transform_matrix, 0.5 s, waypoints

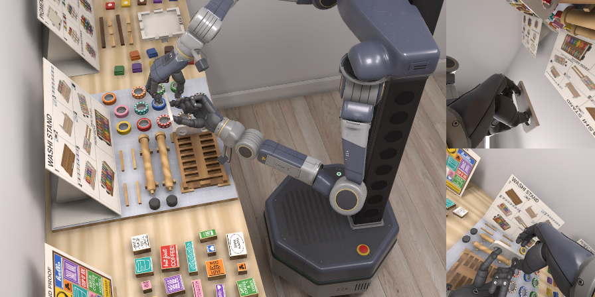R 580 109 294, -1 0 -100, 100 7 -1, 33, tips 15 23 124, 24 71 126, 6 71 126, -10 40 66, -21 39 60. L 574 109 236, 92 7 39, -7 100 0, 24, tips 15 -19 124, 16 -70 126, 6 -45 62, -10 -43 56, -22 -42 51. Base. Camera 567 1299 1476, -7 -64 -77, -99 13 -2
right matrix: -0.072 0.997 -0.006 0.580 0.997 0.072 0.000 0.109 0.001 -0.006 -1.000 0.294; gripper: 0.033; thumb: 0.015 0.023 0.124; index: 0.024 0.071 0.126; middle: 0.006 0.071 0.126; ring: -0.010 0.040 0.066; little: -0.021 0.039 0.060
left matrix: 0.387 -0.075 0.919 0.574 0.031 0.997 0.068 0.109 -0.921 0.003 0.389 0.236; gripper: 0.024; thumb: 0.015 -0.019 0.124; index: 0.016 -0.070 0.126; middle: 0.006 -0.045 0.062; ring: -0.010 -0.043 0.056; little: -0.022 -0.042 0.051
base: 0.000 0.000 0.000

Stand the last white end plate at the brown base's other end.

right matrix: -0.091 0.989 -0.118 0.582 0.996 0.091 0.002 0.110 0.013 -0.118 -0.993 0.260; gripper: 0.012; thumb: 0.015 0.031 0.124; index: 0.024 0.057 0.125; middle: 0.006 0.058 0.125
left matrix: 0.383 -0.075 0.921 0.575 0.035 0.997 0.067 0.108 -0.923 0.007 0.384 0.235; gripper: 0.009; thumb: 0.016 -0.041 0.120; index: 0.018 -0.051 0.119; ring: -0.010 -0.043 0.055; little: -0.021 -0.041 0.051
base: 0.000 0.001 0.000
